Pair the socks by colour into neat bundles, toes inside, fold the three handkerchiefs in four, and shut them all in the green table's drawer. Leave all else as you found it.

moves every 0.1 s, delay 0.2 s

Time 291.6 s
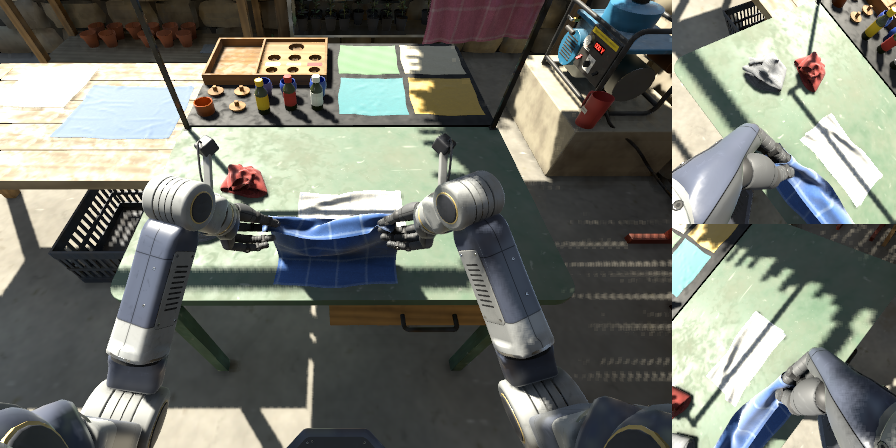C552 R523632354425560528567567533000t516546623i522553626m503546625r487547621l472549609e570626271 L467632354574560529567433468000t516457625i522448626m507450626r487453621l472451609e428627269 E500552

R503514508495500500500 L502514509496500500500
R503514506495500500500 L503514507495500500500
R502514505495500500500 L502513505495500500500
R502513505496501499500 L502513504495500500500
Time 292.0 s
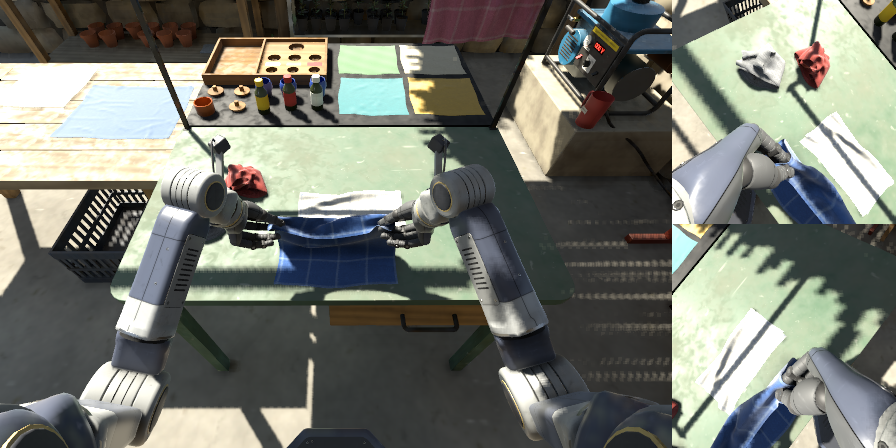C552 R524639359425562524567569528000t516546623i522553626m503546625r487547621l472549609e570625274 L468639359574562525567431473000t516457625i522448626m507451626r487453621l472451609e428625273 E500552

R502512503496501499500 L501513503496499500500
R502512502496500500500 L501512502496499501500
R501510502496500500500 L501510501496500501500
R501508501497500500500 L501508501497500500500
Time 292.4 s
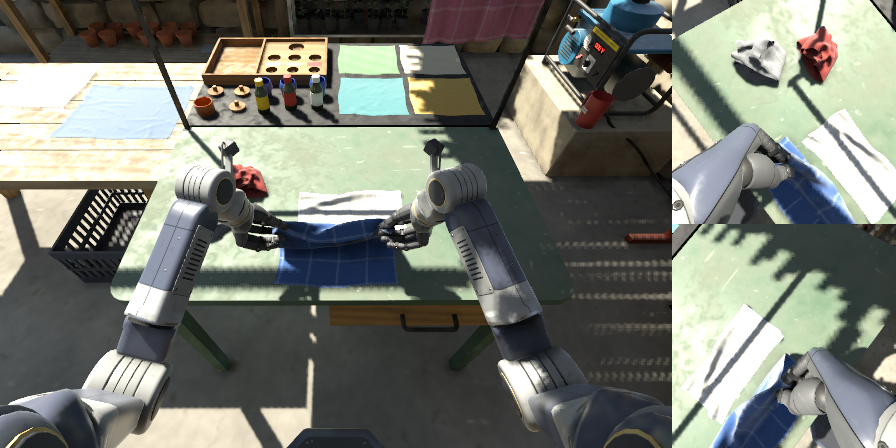C552 R525645361426564520567571522000t516546623i522553626m503546625r487547621l472549609e570624276 L469645361574564520567429479000t516457625i522448626m507451626r487453621l472451609e428624275 E500552

R501505500498500500500 L500505500
hold
hold
hold
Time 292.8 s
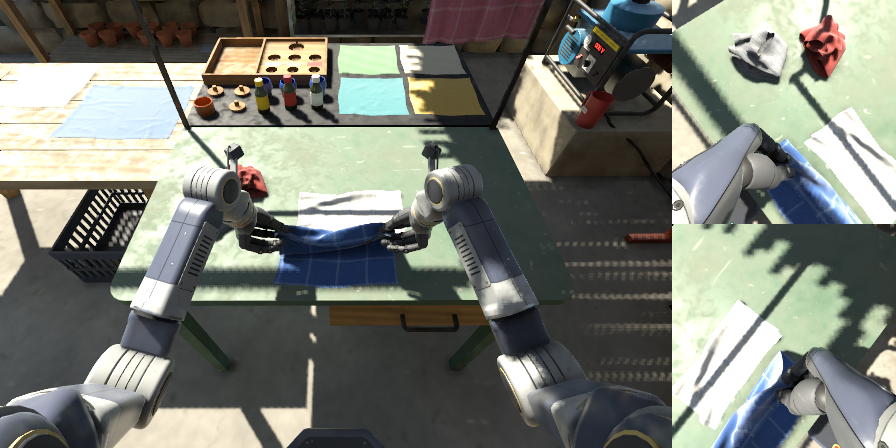C552 R526649361426565517567572520000t516546623i523553626m503546625r487547621l472549609e570623277 L469648361574565518567428481000t516457625i522448626m507451626r487453621l472451609e428624276 E500552

R501495503 L500495503
R501491509 L501492509
R502491513e505489515 L501491514
R503492516 L501492516
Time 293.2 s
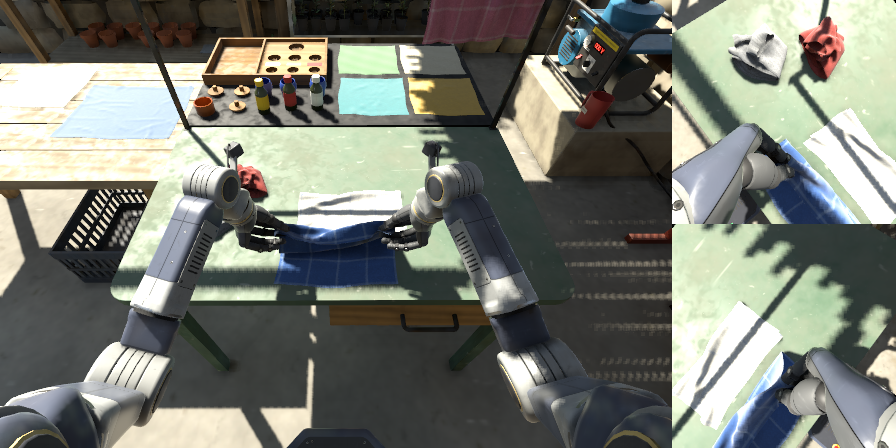C552 R526647363426565517567572520000t516546623i523553626m503546625r487547621l472549609e570623279 L469647363574565518567428481000t516457625i522448626m507451626r487453621l472451609e428624277 E500552

R504495517 L501495517
R503498517 L501498517
R503501515 L500500515500500500500e498489514
R502501512 L501501512
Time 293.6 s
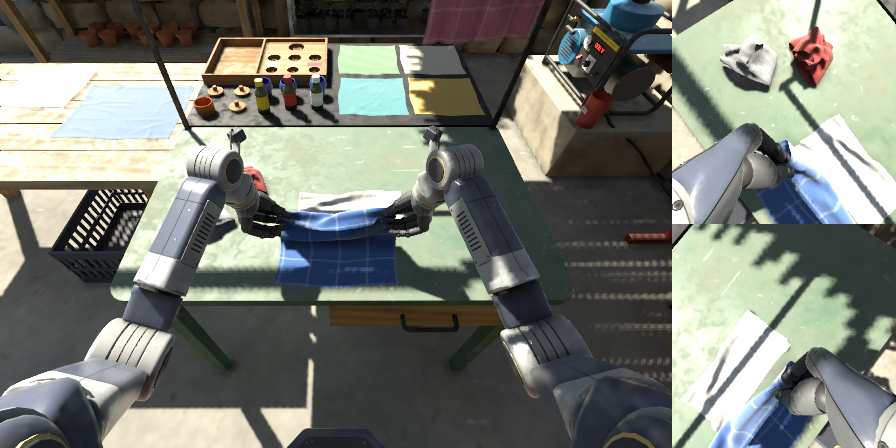C552 R527645371426565517567572520000t516546623i523553626m503546625r487547621l472549609e571617286 L469645371574565518567428481000t516457625i522448626m507451626r487453621l472451609e428618285 E500552

R501500506 L500501506
hold
hold
hold
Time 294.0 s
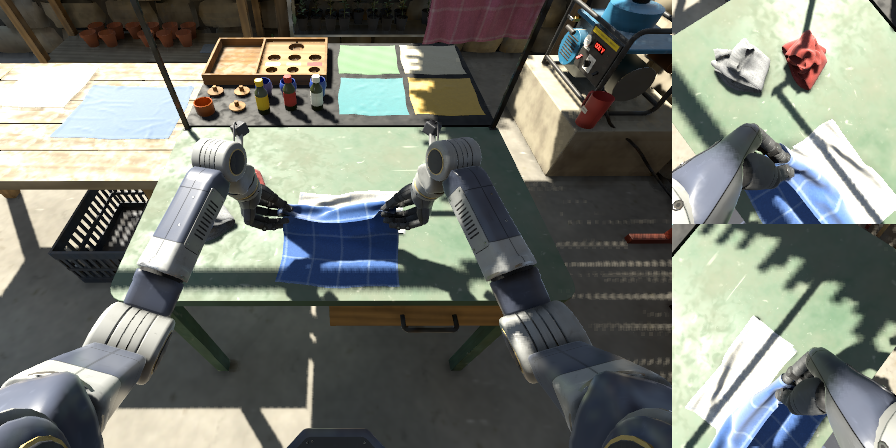C552 R528646375426565517567572520000t516546623i523553626m503546625r487547621l472549609e571616288 L470646374574565518567428481000t516457625i522448626m507451626r487453621l472451609e428616288 E500552

hold
hold
L500500500
hold
hold
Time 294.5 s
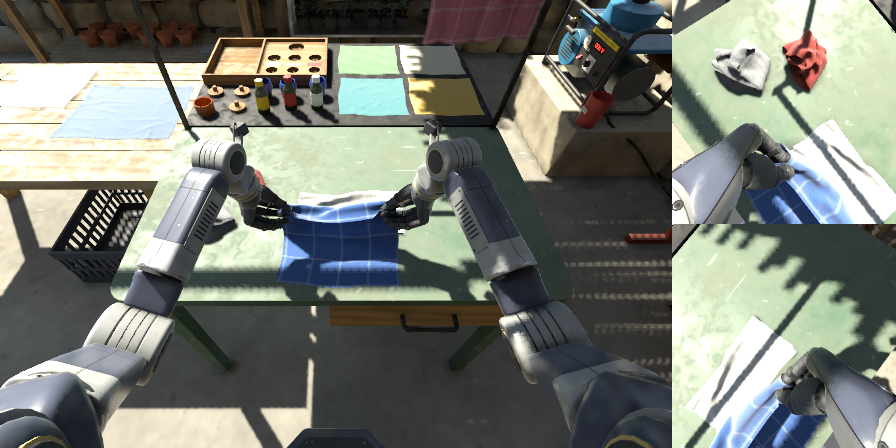C552 R528646375426565517567572520000t516546623i523553626m503546625r487547621l472549609e571616288 L470646375574565518567428481000t516457625i522448626m507451626r487453621l472451609e428616288 E500552

hold
R501503498 L501503498
R503506496 L502507497
R504508494499500500500 L504508496499500500500
R503509493 L504508496
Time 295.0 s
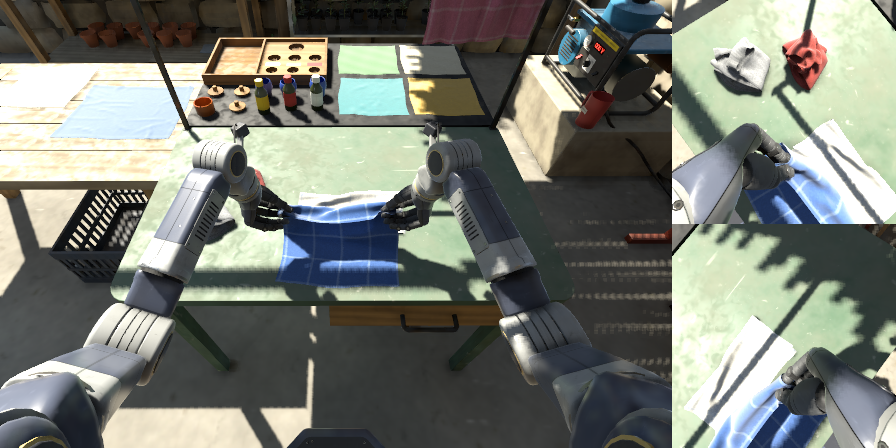C552 R528647374426565517567572520000t516546623i523553626m503546625r487547621l472549609e571616287 L470648374574565518567428481000t516457625i522448626m507451626r487453621l472451609e428617287 E500552

R502508492499500500500 L503508494499500500500
R502507490499500500500 L501508492498500500500
R501507487498500500500 L500506489
R500506485 L500505487499500500500
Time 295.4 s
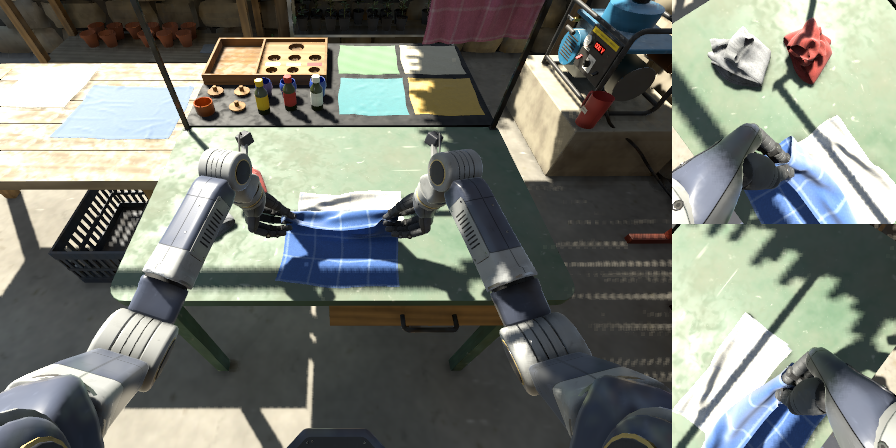C552 R529651371426565516567572518000t516546623i523553626m503546625r487547621l472549609e571619284 L471651372574565516567428483000t516457625i522448626m507451626r487453621l472451609e429618286 E500552

R500505484499500500500 L500506485499500500500
R500505483499500500500 L500506483499500500500
R500506482498500500500 L500506482498500500500
R500506482 L500506483
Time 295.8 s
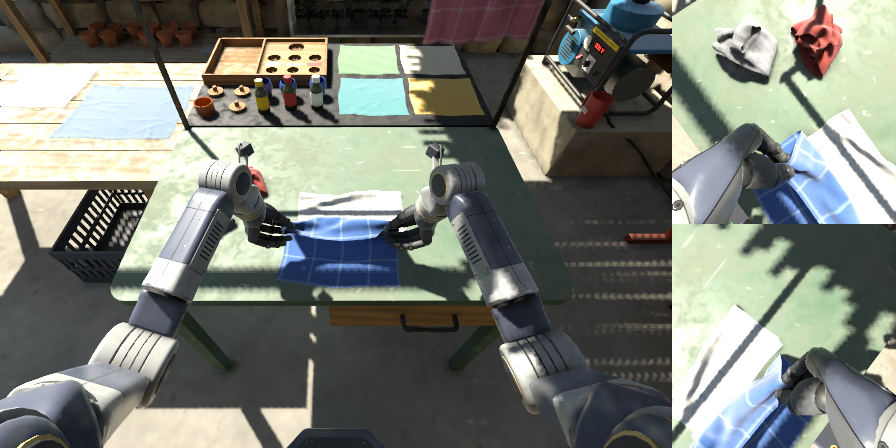C552 R529653365426565515567572517000t516546623i523553626m503546625r487547621l472549609e571621280 L471654367574565516567428484000t516457625i522448626m507451626r487453621l472451609e429621282 E500552

R500507483499500500500 L500507485499500500500
R500508484499500500500e501505489 L500507486499500500500
R499508485499500500500 L499508486
R499508486498500500500 L499508487499500500500
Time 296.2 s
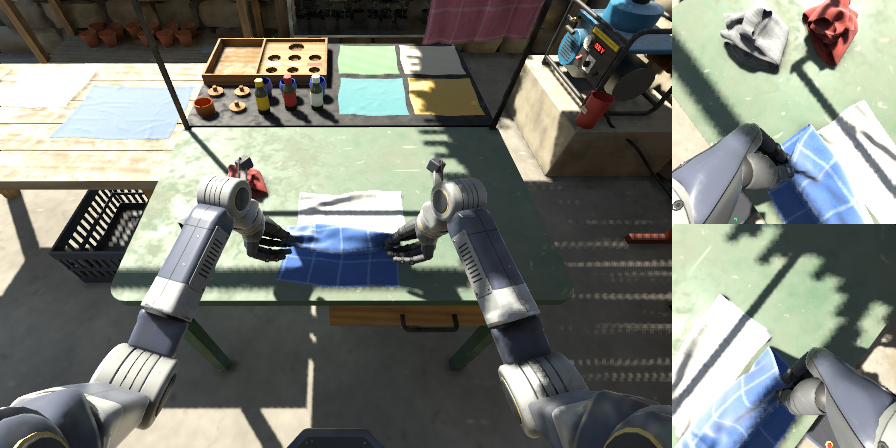C552 R529657357426565513567573516000t516546623i523553626m503546625r487547621l472549609e570626273 L471657359574565514567427485000t516457625i522448626m507451626r487453621l472451609e430625275 E500552

R499508486 L499508488498500500500
R499508487 L499508489
R499507489499500500500 L499507490
R499507490 L499507491499500500500
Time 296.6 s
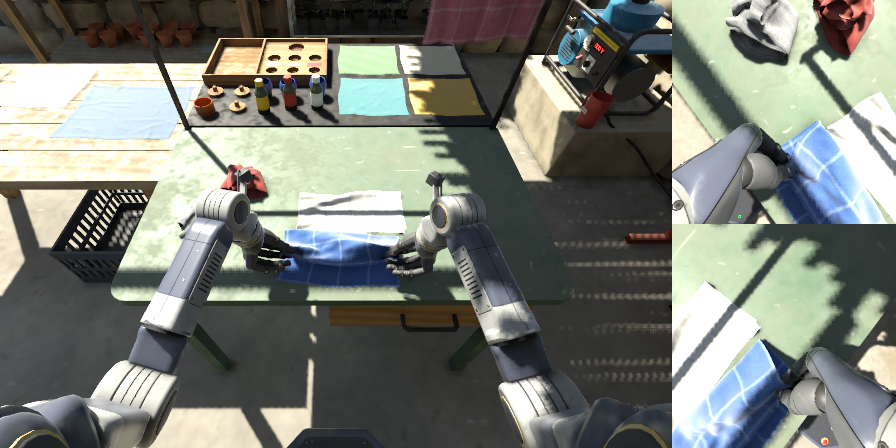C552 R529661351426566512567573514000t516546623i523553626m503546625r487547621l472549609e569628267 L471661354574566513567427487000t516457625i522448626m507451626r487453621l472451609e431627270 E500552

R500506491 L499506492
R500505493 L499505493e497501497
R500503496499500500500 Le497500499
hold
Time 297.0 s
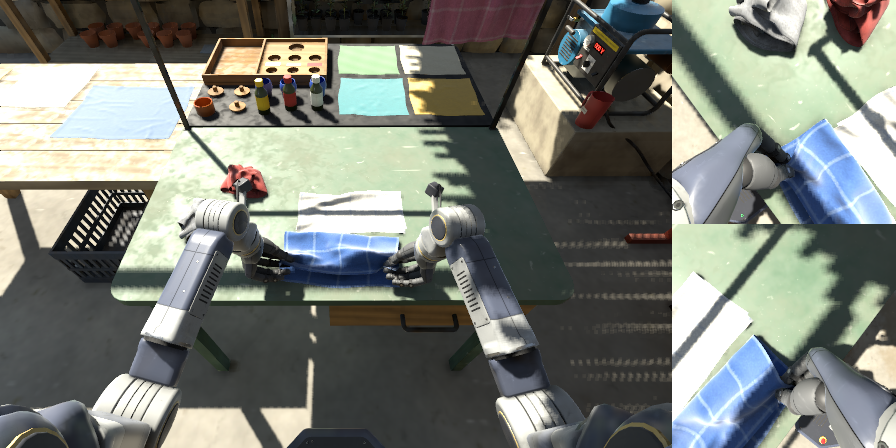C552 R529664348426566512567573514000t516546623i523553626m503546625r487547621l472549609e568629264 L470664351574566513567427487000t516457625i522448626m507451626r487453621l472451609e431628267 E500552

R500499499
hold
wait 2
R500500498 L499500497
R501500497 L498501495
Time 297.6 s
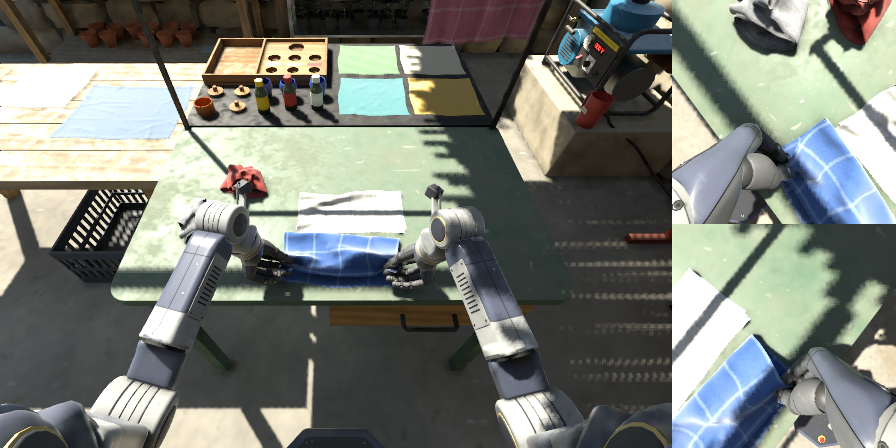C552 R529664348426566511567573513000t516546623i523553626m503546625r487547621l472549609e567630264 L470664351574566513567427487000t516457625i522448626m507451626r487453621l472451609e431629267 E500552

R502500496 L498501494
R502501495 L499500494
hold
hold
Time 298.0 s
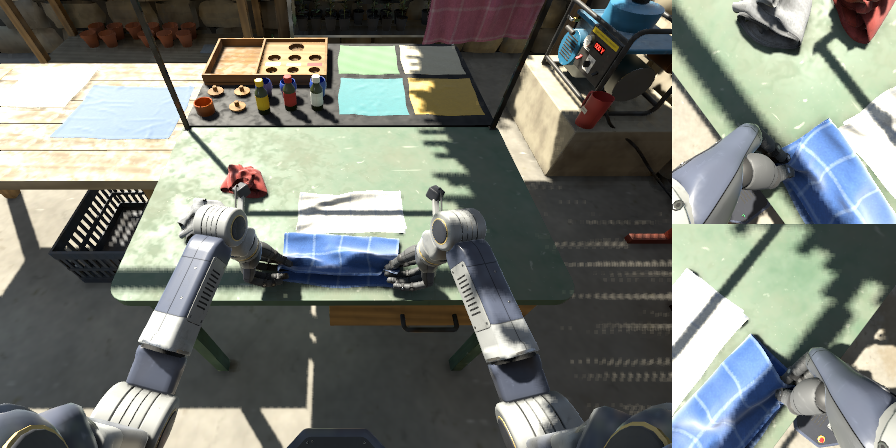C552 R530665346426566511567573513000t516546623i523553626m503546625r487547621l472549609e567630262 L470665349574566513567427487000t516457625i522448626m507451626r487453621l472451609e431629264 E500552

L500500499
hold
Rt504530483i496478490 Lt504464481
Rt502520489i497484493m502498497r500504501l499504501 Lt502475488i498515494m497506496r500495501l499496501
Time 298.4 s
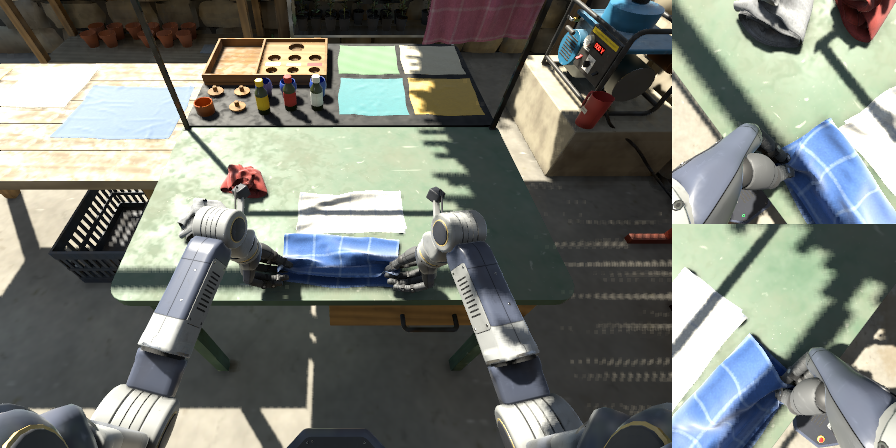C552 R530665346426566511567573513000t516546623i523553626m503546625r487547621l472549609e567630262 L470665349574566513567427487000t516457625i522448626m507451626r487453621l472451609e431629264 E500552

Rt500498498i499499498m501510500r500511501l499510501 Lt500497496i499499498m497495498r499486501l500492501
Rt499483501i499509499m500515500r500514501l500517500 Lt498513499i499488500m498488500r499484500l500487501
Rt499481501i499510498m501518501r501510500 Lt499516500i498486500m500488500r501489500l501485500
Rt499480502i499512499m501515501r501508499l501508499 Lt500517501i497486499m500486500r501492500l501490499
Rt500492501i499506500m501507501r500506499l501504500 Lt500507500i499494499m500493499r501496500l500494499
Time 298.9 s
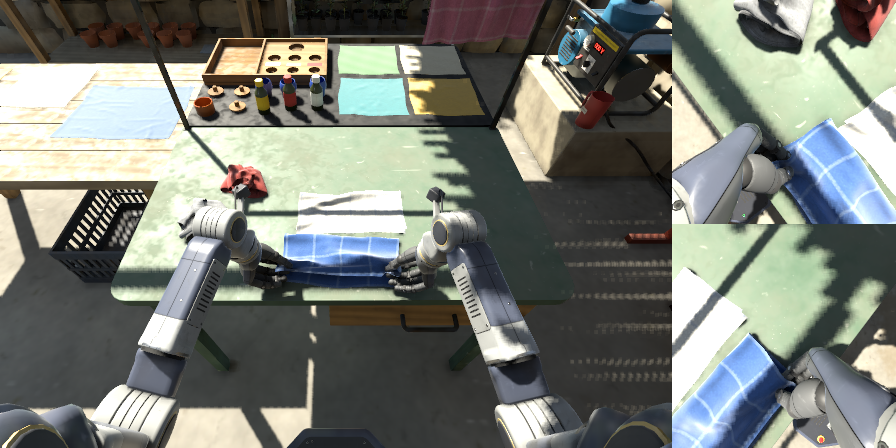C552 R530665346425566511567573513003t515539623i522557625m503556625r487559622l471561610e567630262 L470665349574566513567427487004t515462624i522443626m504443625r486440622l472441610e431629264 E500552

Rt500499500i500502500m500501500 Lt500501500i499499500m500497500l500498500
hold
Rt500502500
hold
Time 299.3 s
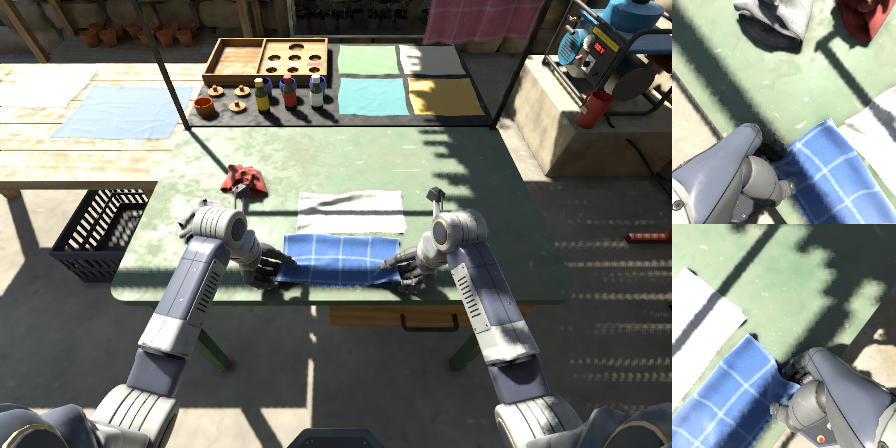C552 R530665346426566511567573513023t515527624i521566625m504566625r487566621l473568609e567630262 L470665349574566512567427487023t515472624i521434626m504434625r488434622l472432609e431629264 E500552

hold
R505499499 L494499499
R511499499 L489499499
R514499499 L486498499
R515498499 L485498499
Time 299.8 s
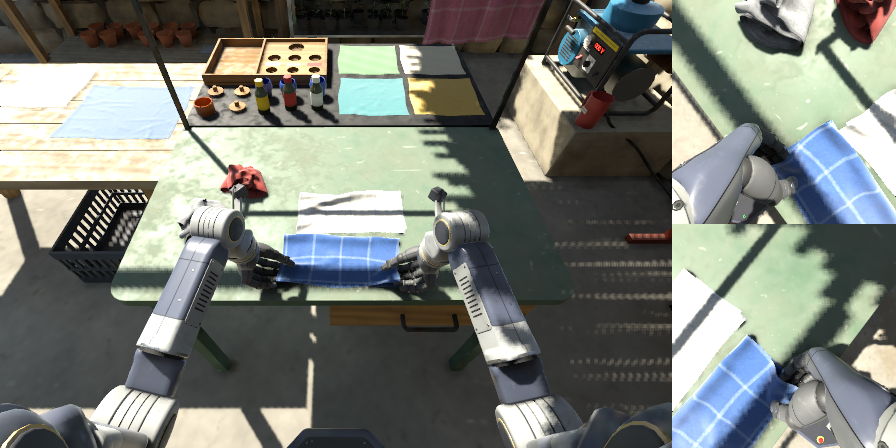C552 R532665346426566511567573513023t515528624i521566625m504565625r487566621l473568609e567630262 L467665349574566513567427488023t515472624i521435626m504434625r488434622l472432609e431630264 E500552

R516497499 L484498499
R516496499 L485497499
R514494500 L487494499
R512491501 L489491500
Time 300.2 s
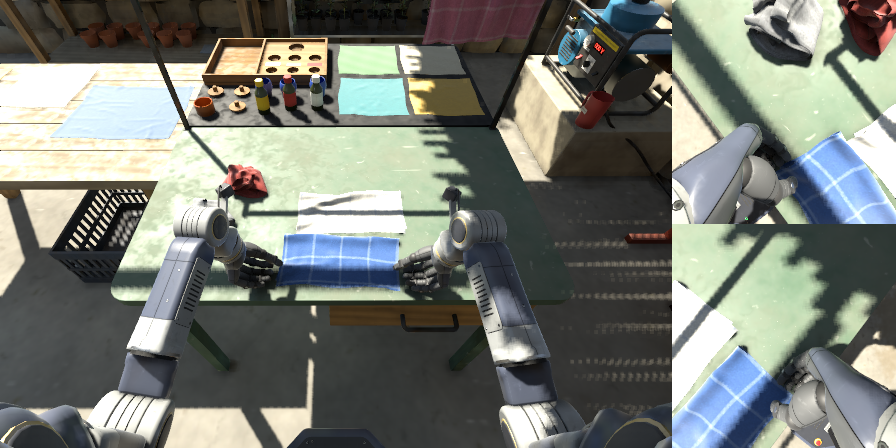C552 R539664346425566511567573513023t515528624i521566625m504565625r487566621l473568609e568630261 L460664349574566512567427487023t515472624i521435626m504434625r488434622l472432609e430630263 E500552

R510488501 L490488501
R509485502 L491484502
R508482502 L493482502
R506482502e510495509 L495482502
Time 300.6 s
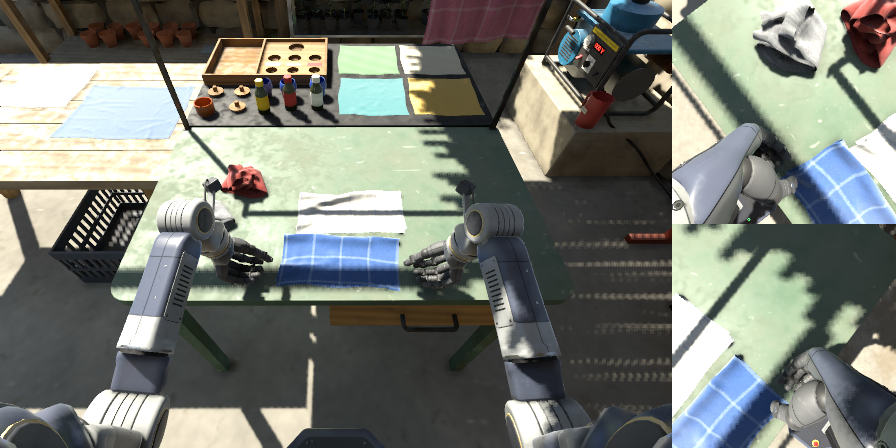C552 R544659347426566511567573513023t515528624i521566625m504565625r487566621l473568609e570629263 L456659349574566513567427487023t515472624i521435626m504434625r488434622l472432609e428629264 E500552

R504484502 L498484501
R502487501 L499486501
R501492501 L499492500
hold
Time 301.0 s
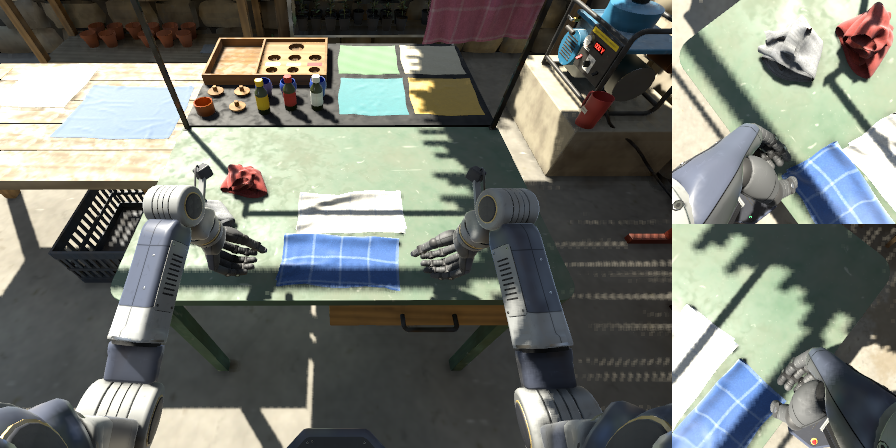C552 R546652348426566511567573513023t515528624i521566625m504565625r487566621l473568609e573627266 L454652351574566513567427487023t515472624i521435626m504434625r488434622l472432609e426627268 E500552

R499499499 L500499499
hold
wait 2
B501498500
B504492500
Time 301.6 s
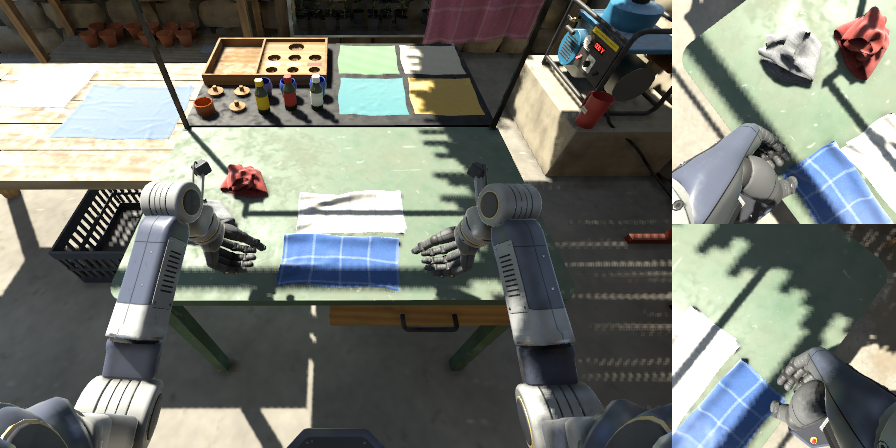C552 R545651348426566511567573513023t515528624i521566625m504565625r487566621l473568609e573627266 L454651351574566512567427487023t515472624i521435626m504434625r488434622l472432609e426627268 E500552

B508483500
B512474500
B516466500
B520459500
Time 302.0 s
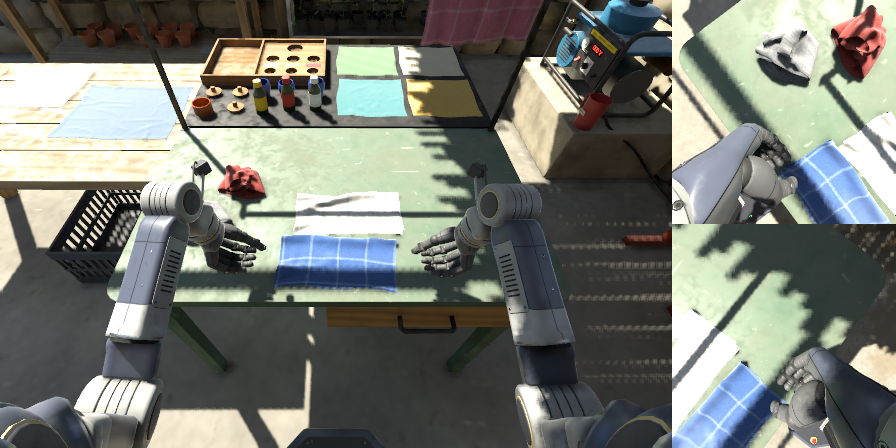C552 R546651349426566511567573513023t515528624i521566625m504565625r487566621l473568609e577627268 L455651351575565513567427487023t515472624i521435626m504434625r488434622l472432609e430627270 E500552

B523453500
B526448500
B527444500
B528441501
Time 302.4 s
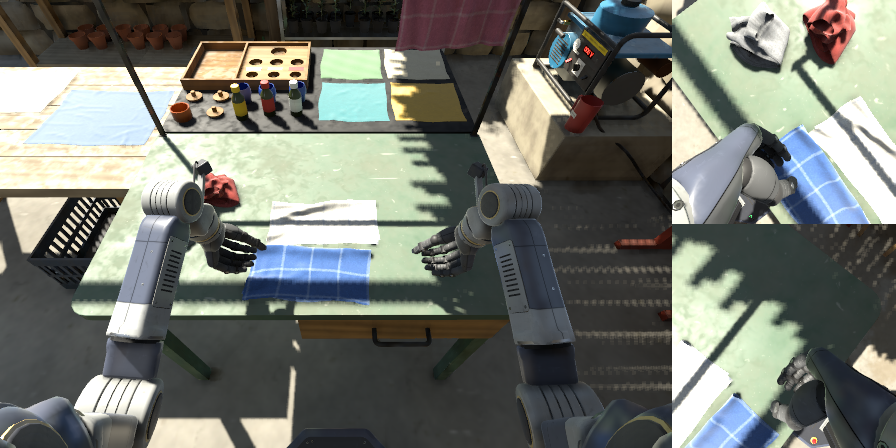C552 R546651349426566511567573513023t515528624i521566625m504565625r487566621l473568609e577627268 L455651351574566512567427487023t515472624i521435626m504434625r488434622l472432609e430627270 E500552

B529440501
B529440500
B528442500
B526445500
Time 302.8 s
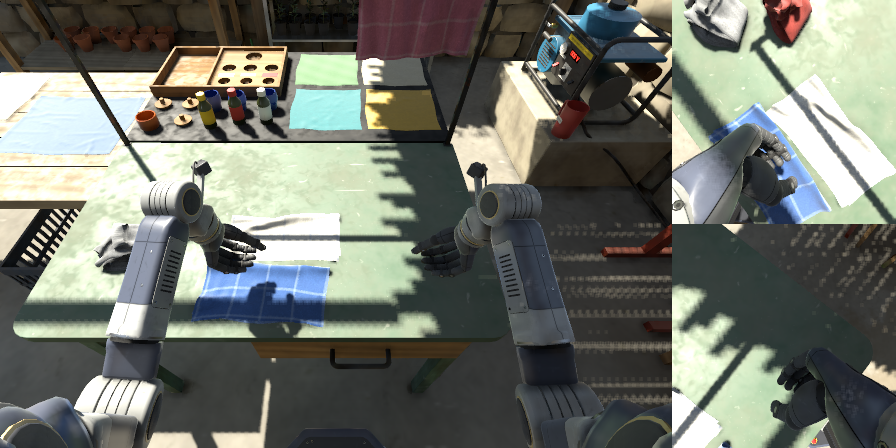C552 R545651348426566511567573513023t515528624i521566625m504565625r487566621l473568609e573627267 L454651351574566513567427487023t515472624i521435626m504434625r488434622l472432609e426627268 E500552

B524449500
B522455500
B519461500
B516468500
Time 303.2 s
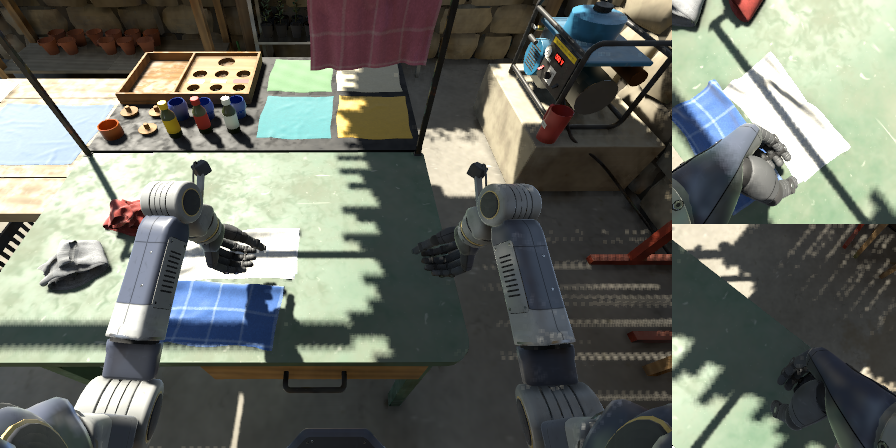C552 R545651348425566511567573513023t515528624i521566625m504565625r487566621l473568609e572627266 L454651350574566512567427488023t515472624i521435626m504434625r488434622l472432609e426627267 E500552

B512476500
B507485500
hold
hold
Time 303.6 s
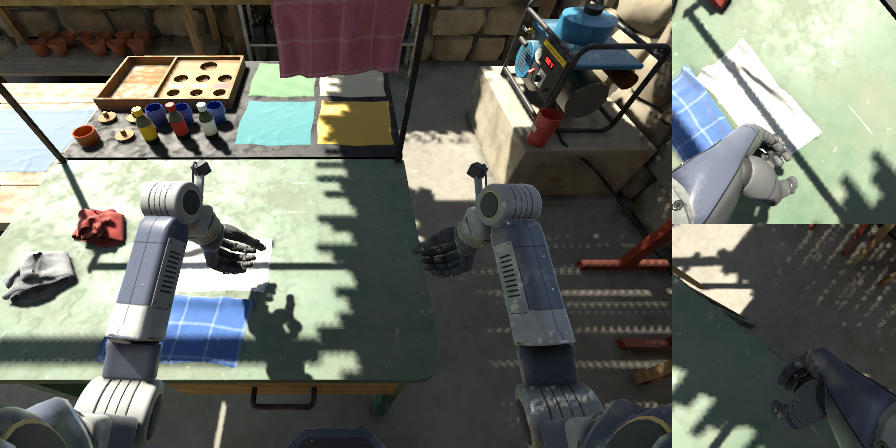C552 R545651348425566511566574513023t515528624i521566625m504565625r487566621l473568609e572627266 L454651350574566512567427488023t515472624i521435626m504434625r488434622l472432609e425627267 E500552

hold
hold
hold
hold
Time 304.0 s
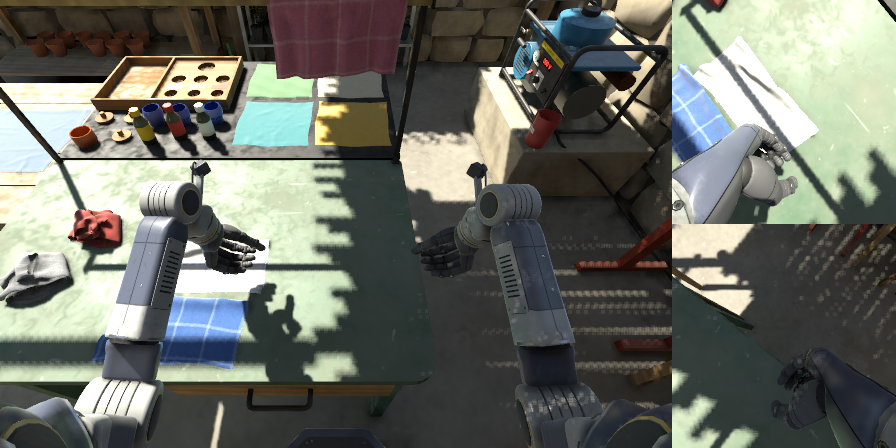C552 R546651348426566511567573513023t515528624i521566625m504565625r487566621l473568609e574627267 L455651351574566513567427487023t515472624i521435626m504434625r488434622l472432609e427627268 E500552

hold
hold
hold
hold
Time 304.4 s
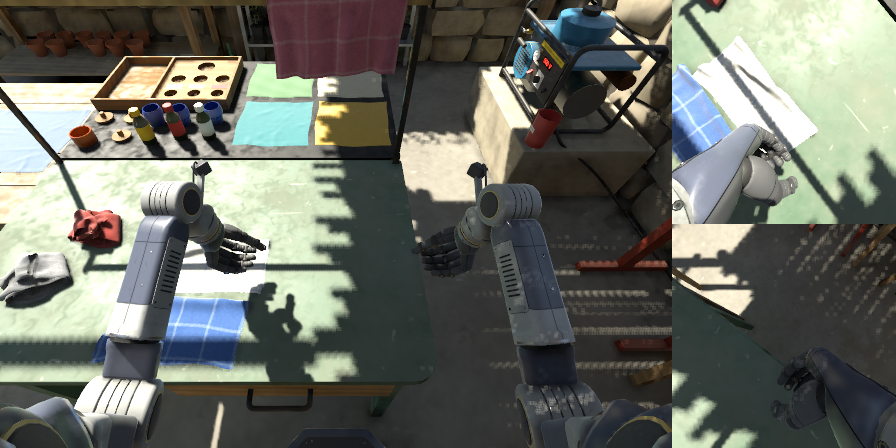C552 R545651348425566511567573513023t515528624i521566625m504565625r487566621l473568609e573627266 L454651351574566512567427487023t515472624i521435626m504434625r488434622l472432609e426627268 E500552

R498496506504500500500t500496500i500504500m500504500r500504500l500504500 L501496505504500500500t500502500i500497500m500497500r500497500l500497500
R496492513508500500500t500488500i500512500m500512500r500511500l500512500 L503491512508500500500t500511500i500489500m500489500r500490500l500489500
R494489518510500500500t500487500i500513500m500513500r500511500l500513500 L504488516510500500500t500513500i500487500m500487500r500486500l500487500
R493487521511500500500r500510500 L504487519511500500500t500511500l500489500
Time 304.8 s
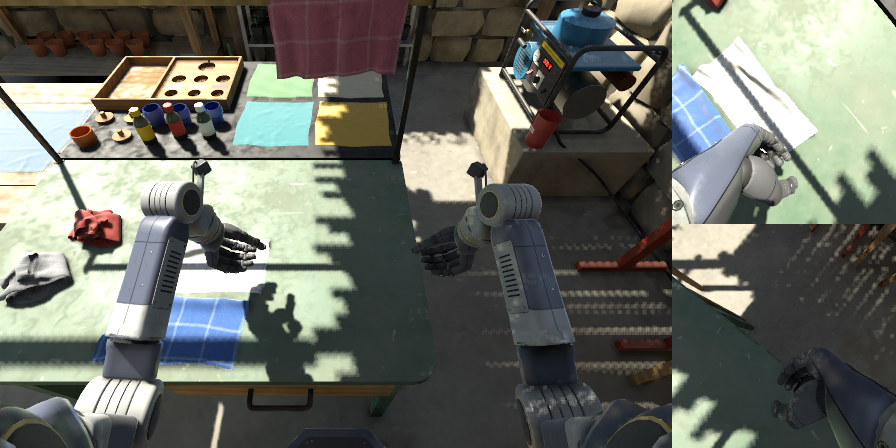C552 R545650351425565514567573516027t515526624i521568625m504567625r487568621l473570610e573627267 L455650352574565515567427485025t515473624i521433626m504433626r488433622l472431609e427627268 E500552

R492486524513500500500m500504500 L505485522513500500500
R491485526515501500500l500502500 L506484524515500500500
R491483529516501500500 L506482527516500500500
R491481531517500500500 L507481529517500500500
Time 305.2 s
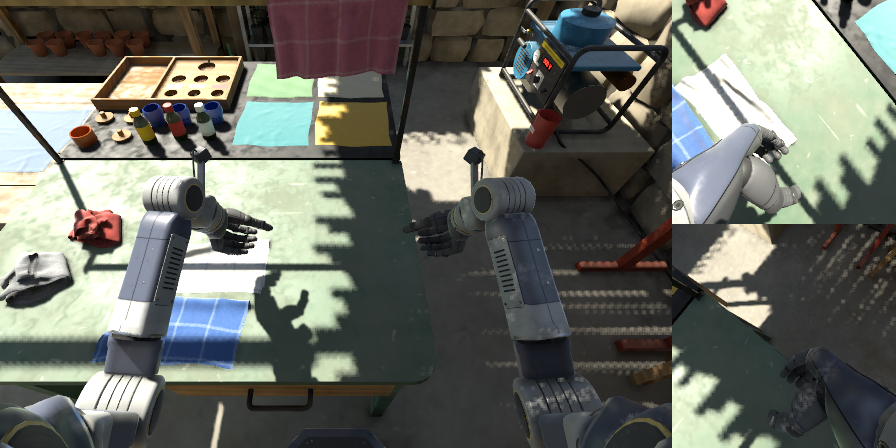C552 R541644361426562525567569529049t515515624i521579625m504579625r487579621l473581610e572626269 L457644362574562526567432471049t515485624i521421626m504421626r488420622l472418610e427627270 E500552

R491480533518500500500 L507481532517500500500
R490479535518500500500e502495511 L507480534518500500500
R489479536518500500500e502493513 L508479535519499500500e498495510
R490478537519501500500e499493514 L508479535519499500500
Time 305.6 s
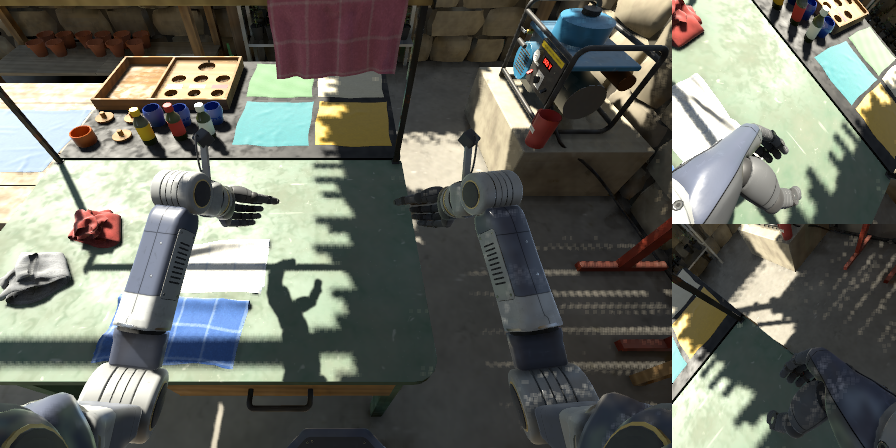C552 R537636377425553540567559546050t515514624i521579625m504579625r487580621l472582610e572625274 L460635377574553541567441455049t515485624i521421626m504421626r488420622l472418610e427625273 E500552

R490477537519501500500 L508479536518500500500
R491476537519500501500 L508480537518500500500
R491477538518500501500 L508480538518499500500
R491478537517501500500 L508480537517499499500
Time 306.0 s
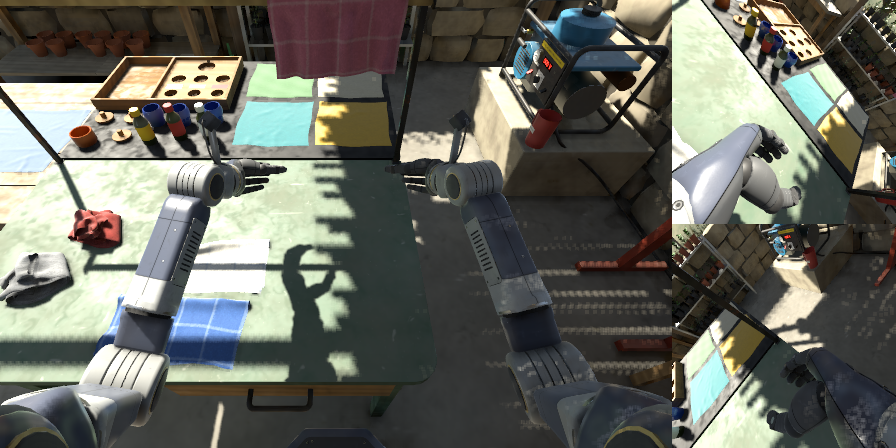C552 R532626394425540553567544560050t515514624i521579625m504579625r487580621l472582610e572621280 L464626394574540553567456440050t515485624i521421626m504421626r488420622l472418610e427622279 E500552

R492478535516501500500 L508481536516499499500
R493479532515501500500 L507482534515499500500
R493480530514501500500 L507483531514499500500
R494481527513500500500 L506485528513500500500
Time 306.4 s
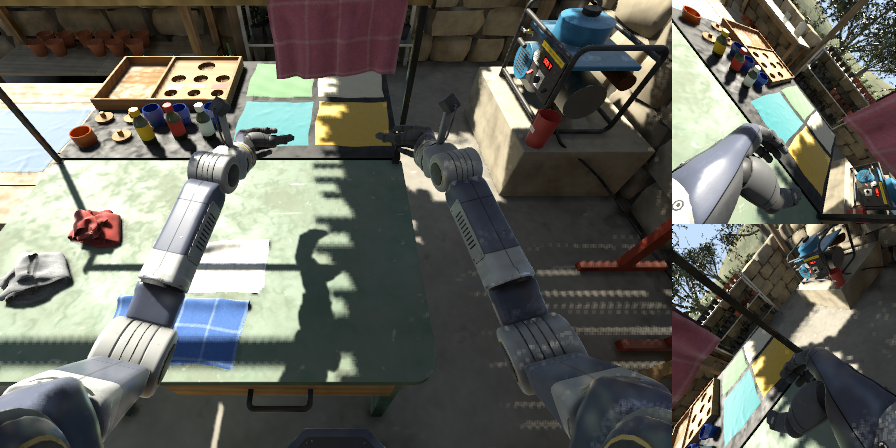C552 R529615411425525561566528569050t515514624i521579625m504579625r487580621l472582610e569616289 L467617411574525562567472431050t515485624i521421626m504421626r488420622l472418610e430617288 E500552

R495484523511500500500 L505487525511500500500
R496487519509501500500 L503490520509499500500
R498492510505501501500 L502494510
R500497502
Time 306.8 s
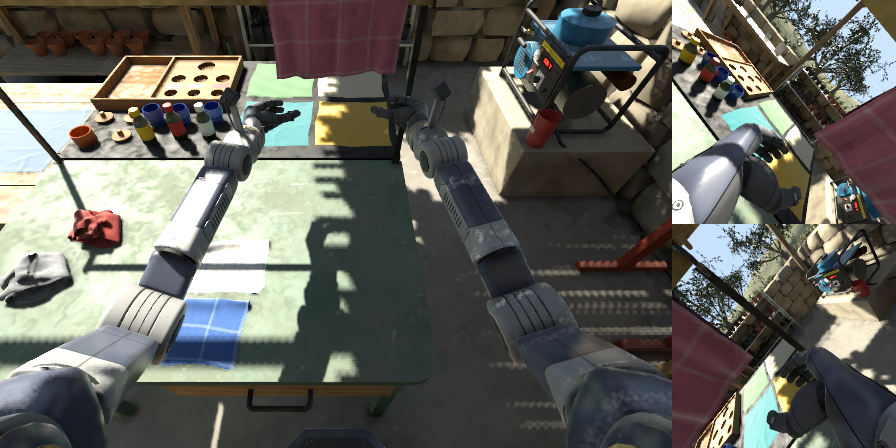C552 R526608422425515564566516573050t515514624i521579625m504579625r487580621l472582610e566612294 L470611422575515565567484427050t515485624i521421626m504421626r488420622l472418610e432612294 E500552

L500498499
hold
hold
hold
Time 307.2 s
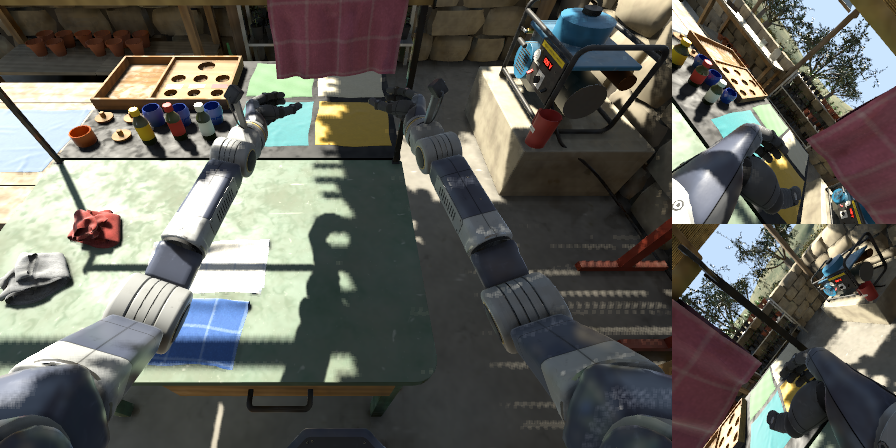C552 R526606425425511566567513573050t515514624i521579625m504579625r487580621l472582610e564610296 L471609425574512566567487427050t515485624i521421626m504421626r488420622l472418610e434610296 E500552

hold
hold
R501499499
L500499498
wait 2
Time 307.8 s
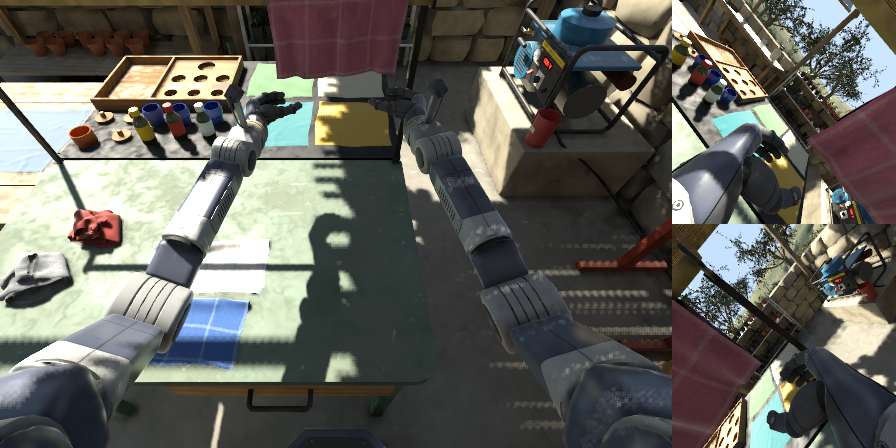C552 R526606425426511566567513573050t515514624i521579625m504579625r487580621l472582610e564610297 L470609426574512566567487427050t515485624i521421626m504421626r488420622l472418610e434610296 E500552

R499491499t500506500i500495500m500495500r500495500l500497500 L500491500
R498482499e504493506 L501483501
R498478498m500495500r500495500l500497500 L501479501e496491507
R499480498t500501500i500501500m500499500r500497500l500495500 L501480501
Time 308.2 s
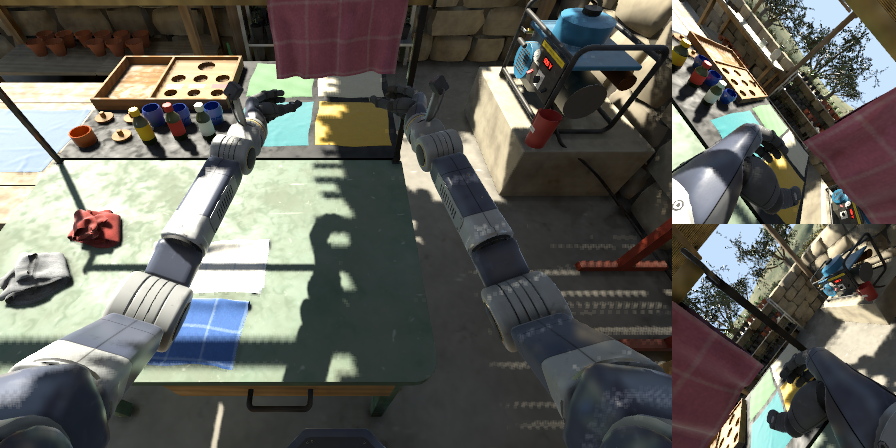C552 R525603425426512566567513573043t515518624i521576625m504575625r487576622l472580610e565609297 L470606426574512566567487427050t515485624i521421626m504421626r488420622l472418610e434609297 E500552

R500482498t500506499i500497500m500498500r500498500 L500480501
R500485497t500501500i500498500l500499500 L500482501
R501488496t500505499l500499500 L500484500
R500489495t501512498i500494499m500496499 L500487499
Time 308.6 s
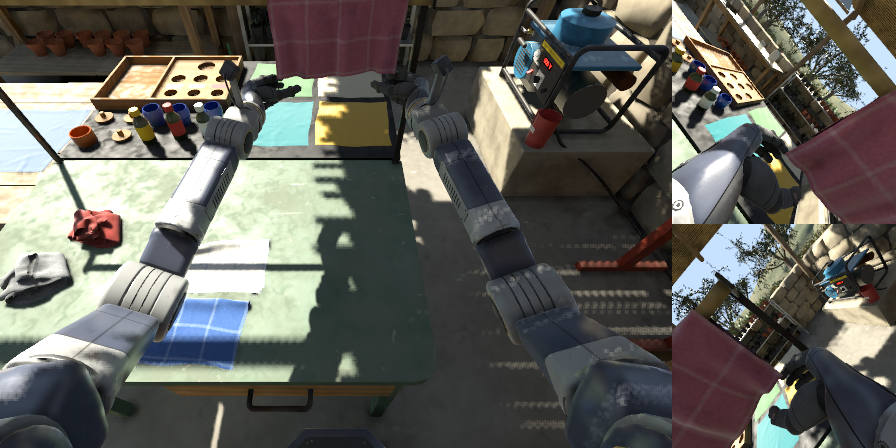C552 R525595425426512566567513573036t515523624i521573625m504573625r487573622l472576610e566607299 L471598427574512566567487427050t515485624i521421626m504421626r488420622l472418610e433606300 E500552

R500490494t500499500i500499500m499500500 L500490498
R500492493m500501500 L500491498
R500493493 L500492499
R499493493 L500494499
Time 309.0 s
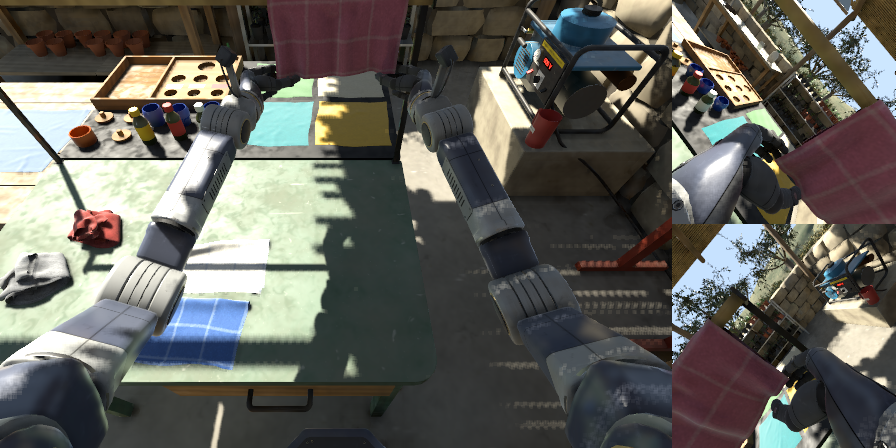C552 R525592423426512566567513573029t516527623i521570625m504571625r487573622l472575610e566608298 L471594427574512566567487427050t515485624i521421626m504421626r488420622l472418610e433605300 E500552

R499493493 L501496499
R500494494 L500497498
R500495496 L500498498
R500496497
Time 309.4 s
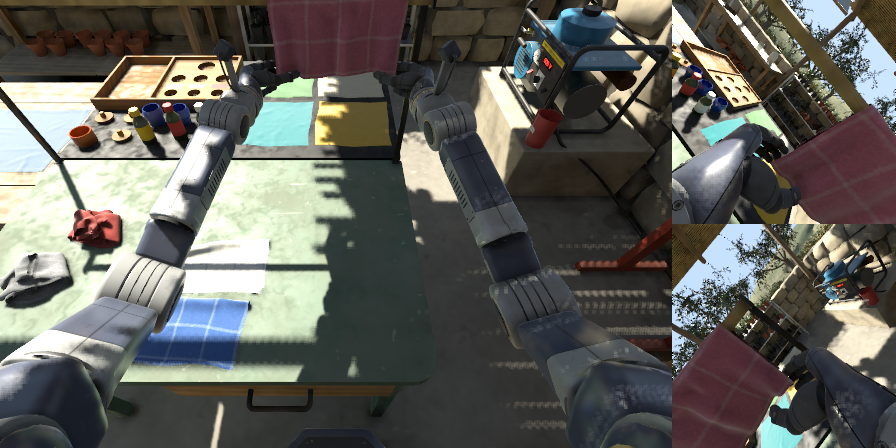C552 R525589421426512566567513573036t515522624i521572625m504573625r487573622l472575610e567609297 L471592427574512566567487427050t515485624i521421626m504421626r488420622l472418610e432605301 E500552

hold
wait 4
L501498498
hold
hold
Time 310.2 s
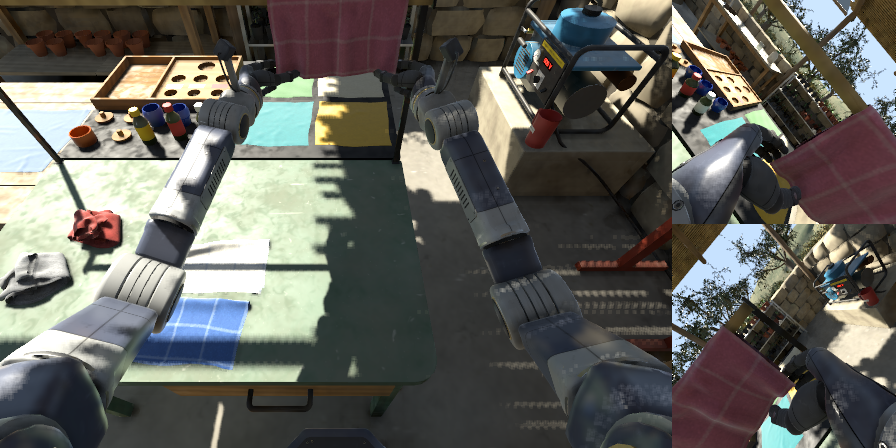C552 R525588420426512566567513573036t515522624i521572625m504573625r487573622l472575610e567609297 L471591427574512566567487427050t515485624i521421626m504421626r488420622l472418610e432605301 E500552

hold
Rt500504500i500496500m500495500r500495500l500496500 Lt500493500i500505500m500505500r500505500l500503500
hold
Rm500495500r500495500l500496500 Li500506500m500505500r500505500l500503500
Rt500503500i500496500m500495500r500495500l500495500 Lt500495500i500506500m500505500r500505500l500503500
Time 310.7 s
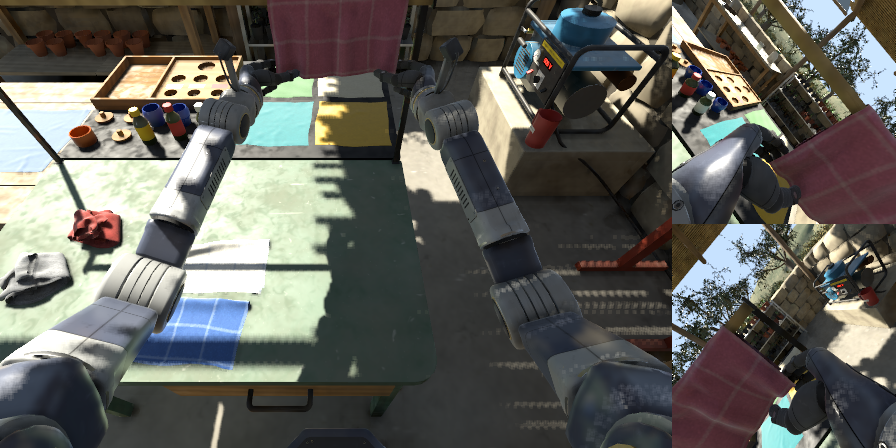C552 R525588420426512566567513573030t515524624i521569625m504569625r487570622l472572610e567609297 L471591427574512566567487427041t515481625i521425626m504425626r488423622l472420610e433605301 E500552

Rt500503500m500495500r500495500l500495500 Lt500496500i500506500m500505500r500505500l500503500
Ri500496500m500495500r500495500l500495500 Lt500496500i500506500m500505500r500505500l500503500
Rt500503500i500496500m500495500r500495500l500494500 Lt500496500i500506500m500506500r500506500l500503500
Rt500503500i500496500m500495500r500495500l500494500 Lt500496500i500506500m500505500r500506500l500504500
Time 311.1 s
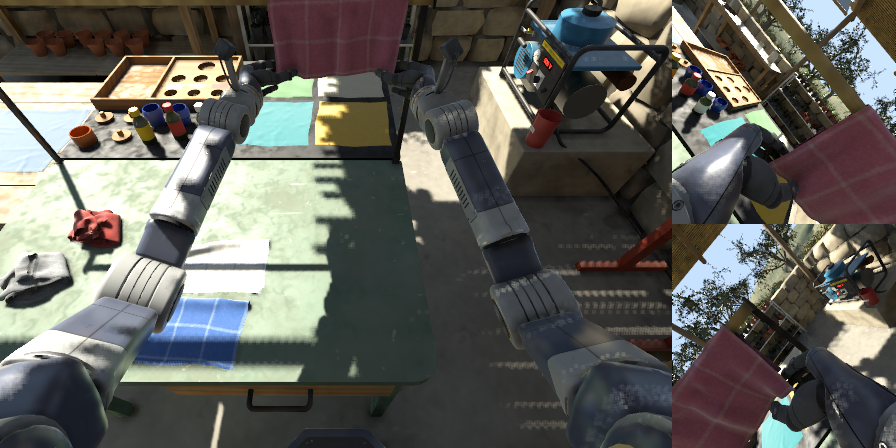C552 R525588420426512566567513573023t515527624i521566625m504564625r487565622l472567610e567609297 L471591427574512566567487427031t515476625i521431626m504430626r488428622l472423610e433605301 E500552

Rt500504500i500496500m500495500r500495500l500494500 Lt500496500i500507500m500506500r500506500
Rt500504500i500496500m500495500r500495500l501494500 Lt500495500i500507500m500506500r500506500l500504500
Rt500504500i500496500m500495500r500495500l501494500 Lt500495500i500507500m500506500r500506500l500505500
Rt500504500i500496500m500495500r500495500l500494499 Lt500495500i500507500m500506500r500506500l500505500
